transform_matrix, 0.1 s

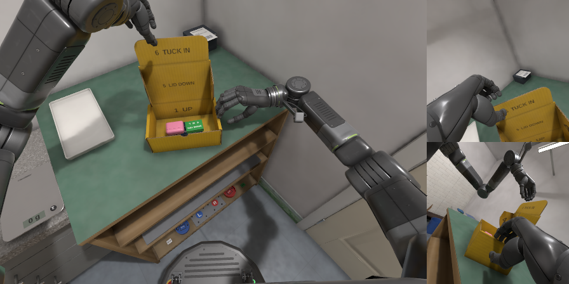R 498 -65 913, -12 72 -68, -3 68 73, 32, tips 15 23 124, 21 70 125, 4 70 125, -13 70 122, -27 72 109. L 557 110 1144, 40 -15 -90, -91 -20 -37, 30, tips 15 -24 124, 21 -69 125, 4 -70 125, -13 -70 122, -28 -73 109. Base. Head -2 52. Camera 88 -17 1365, 58 -1 -82, -4 -100 -1
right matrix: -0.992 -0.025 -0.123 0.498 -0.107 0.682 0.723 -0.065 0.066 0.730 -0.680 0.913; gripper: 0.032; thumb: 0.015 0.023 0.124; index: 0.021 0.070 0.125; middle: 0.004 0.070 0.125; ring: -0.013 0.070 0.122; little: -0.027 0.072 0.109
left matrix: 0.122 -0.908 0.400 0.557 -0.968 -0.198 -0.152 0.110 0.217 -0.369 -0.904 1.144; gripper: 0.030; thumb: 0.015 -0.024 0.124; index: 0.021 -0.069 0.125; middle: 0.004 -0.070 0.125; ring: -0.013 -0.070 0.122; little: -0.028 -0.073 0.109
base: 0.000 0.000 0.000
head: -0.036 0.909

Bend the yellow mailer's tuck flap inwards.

right matrix: -0.991 -0.012 -0.132 0.497 -0.102 0.707 0.699 -0.066 0.085 0.707 -0.702 0.900; gripper: 0.017; index: 0.021 0.070 0.126; middle: 0.005 0.050 0.118; ring: -0.013 0.070 0.121
left matrix: 0.123 -0.908 0.400 0.567 -0.972 -0.192 -0.137 0.101 0.202 -0.372 -0.906 1.130; gripper: 0.031; index: 0.021 -0.070 0.126
